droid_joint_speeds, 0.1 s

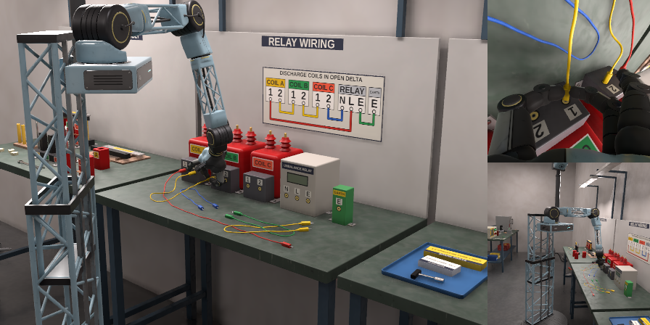R joints -66 83 -14 96 -55 -47 -13, 345 613 60, -19 58 -79, -65 53 54, 6, tips 0 -19 157, 30 94 177, 0 10 160, -30 94 177. Torso joints 928. Base. Camera 459 -1898 763, 1 97 -24, 100 -1 0

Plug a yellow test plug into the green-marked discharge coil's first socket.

[0.02, 0.00, 0.00, -0.04, -0.05, 0.02, 0.04, 1.00, 0.000, 0.010, -0.010, 0.000, 0.000, 0.000, 0.000, -0.010, -0.015, 0.000, 0.000, 0.000, 0.000, 0.000, 0.000, 0.00]
